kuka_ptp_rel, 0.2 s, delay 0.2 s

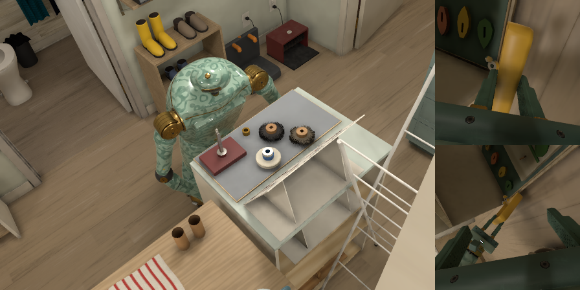R joints 26 23 -60 68 -46 16 -50, 362 -32 248, 30 77 -57, -21 -53 -82, 110. L joints 37 30 -89 61 -17 -43 -140, 345 255 150, 39 4 -92, -91 -10 -39, 29. Torso joints 13. Base. Camera 1426 -504 2113, -61 24 -76, 52 84 -15

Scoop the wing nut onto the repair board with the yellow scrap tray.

L: PTP_REL {A1 1.19, A2 0.32, A3 -0.74, A4 0.54, A5 3.33, A6 0.68, A7 -2.48}
L: GRIP(19.3)
